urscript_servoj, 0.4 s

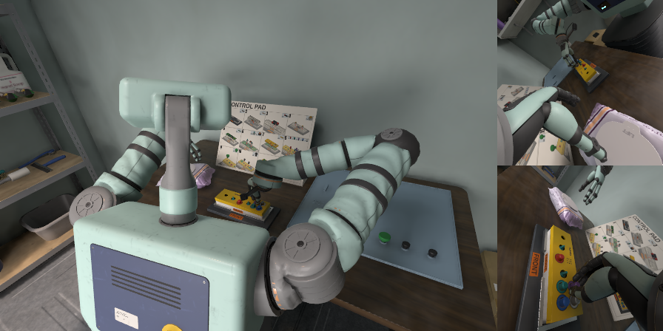R joints 123 59 -93 135 -146 68 -120, 472 -14 815, 9 3 -100, 76 65 9, 9, tips 12 30 104, 18 51 104, 3 53 105. L joints 141 19 132 77 23 137 -22, 583 306 878, 0 0 -100, 13 99 -1, 81, tips 13 10 103, 18 -89 104, 3 -90 105. Torso joints 78. Base. Camera -127 -263 1342, 78 34 -52, 35 -93 -9
servoj([2.1416, 1.0294, -1.6212, 2.3579, -2.5503, 1.1834, -2.0941]) # right
rq_move(227) # right
set_thumb([0.012, 0.030, 0.104]) # right
set_index([0.018, 0.051, 0.104]) # right
set_middle([0.003, 0.053, 0.105]) # right
servoj([2.4597, 0.3282, 2.3105, 1.3408, 0.3989, 2.3902, -0.3819]) # left
rq_move(0) # left
set_thumb([0.013, 0.010, 0.103]) # left
set_index([0.018, -0.089, 0.104]) # left
set_middle([0.003, -0.090, 0.105]) # left
set_torso([0.078])
set_base([0.000, 0.000, 0.0000])

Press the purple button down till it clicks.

servoj([2.1662, 1.0418, -1.6051, 2.3575, -2.5046, 1.1838, -2.1141]) # right
rq_move(197) # right
set_thumb([0.012, 0.023, 0.104]) # right
set_index([0.018, 0.055, 0.105]) # right
set_middle([0.003, 0.055, 0.105]) # right
set_base([0.000, 0.000, 0.0001])
